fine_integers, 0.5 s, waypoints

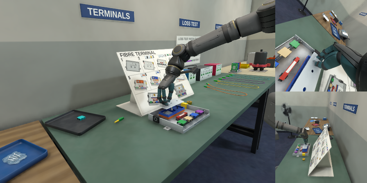R 409 -317 72, -2 0 -100, 70 71 -1, 6, tips 13 29 104, 20 47 106, 6 49 105. Base. Camera 410 302 292, 18 -95 -27, -98 -17 -5
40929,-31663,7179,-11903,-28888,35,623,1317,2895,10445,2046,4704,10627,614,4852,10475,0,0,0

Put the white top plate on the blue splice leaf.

40521,-32005,6120,-10913,-29260,139,0,1586,4664,9802,1767,3545,10185,471,4203,10185,-13,4,1
